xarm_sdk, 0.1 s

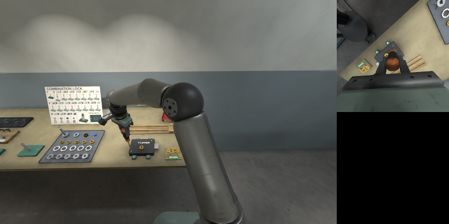R 461 392 214, -4 2 -100, 53 85 0, 31. Camera 17 151 749, 76 1 -65, 1 -100 0
arm.set_servo_cartesian([460.6, 391.6, 214.1, -179.7, -2.4, 147.9])
arm.set_gripper_position(240)

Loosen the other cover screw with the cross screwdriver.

arm.set_servo_cartesian([459.4, 391.4, 214.9, -179.7, -2.5, 118.9])
arm.set_gripper_position(175)
